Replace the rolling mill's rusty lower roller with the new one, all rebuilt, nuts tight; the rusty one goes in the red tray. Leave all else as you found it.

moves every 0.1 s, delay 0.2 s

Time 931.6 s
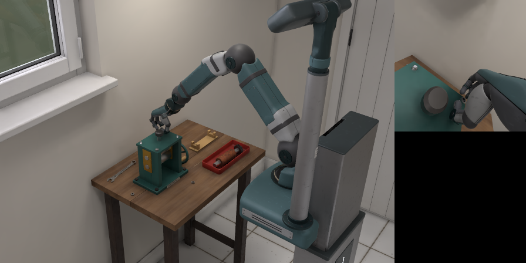C531 R459771696500600500429500570010t518529606i517565608m507543574e531662631

R507502501500501500500
R504502504i500499500
R504501505499501500500
R506501505499502500500
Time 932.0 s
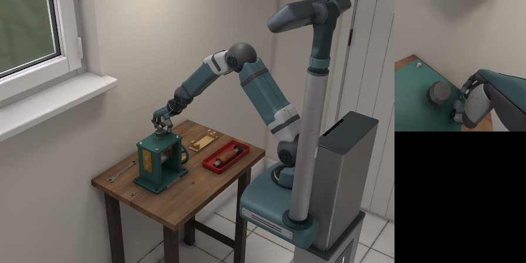C531 R462771695500600501429499570010t518529606i517566608m507544574e533661630

R506501504
R506501501500501500500i500496499
R507500500
R507499502500501500500i501495499
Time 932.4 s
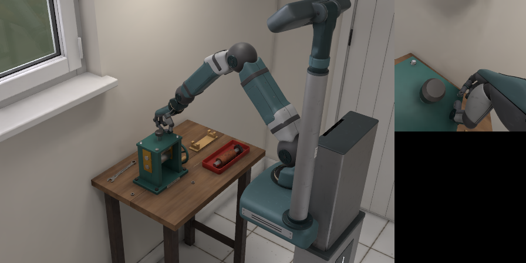C531 R463771697500600500430500572011t518529606i517567608m507544574e533661631

R505499504500501500500
R495499510i501495498
R485500515
R485501511i500501500
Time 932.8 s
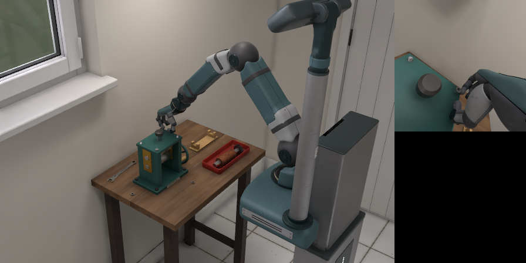C531 R465771698500600500431500573010t518529606i518564608m507544574e534661631

R491501502500499500500
R495500496i499503501
R496500495
R495500496500499500500t504501500
